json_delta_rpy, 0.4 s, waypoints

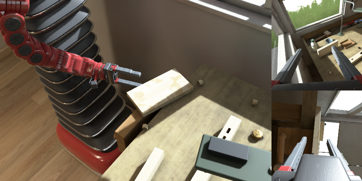R 400 -34 12, 95 31 0, 0 0 100, 55. L 728 210 413, 86 -35 -38, -40 -91 -8, 80. Camera 924 -590 846, -45 46 -76, 77 63 -8

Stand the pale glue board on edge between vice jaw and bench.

{"right": {"position": {"x": 33.7, "y": 11.7, "z": -0.9}, "rotation": {"roll": 0.3, "pitch": 0.2, "yaw": -0.4}, "grip": 0.51}, "left": {"position": {"x": 0.4, "y": 0.7, "z": -0.3}, "rotation": {"roll": 0.0, "pitch": -0.1, "yaw": 0.0}}}
